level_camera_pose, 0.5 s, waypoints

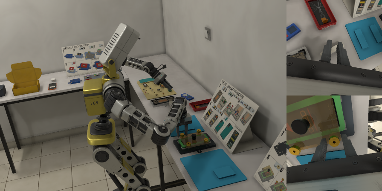R 129 1002 1577, 0 100 0, -98 0 -20, 38. L 100 887 2001, 66 70 -27, -38 0 -93, 14. Base. Camera 1835, -4 42 91, 99 10 0
R532751644500600500402500480038 L525722750566570473462500407014 B500500500

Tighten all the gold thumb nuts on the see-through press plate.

R533745643500600500425500433038
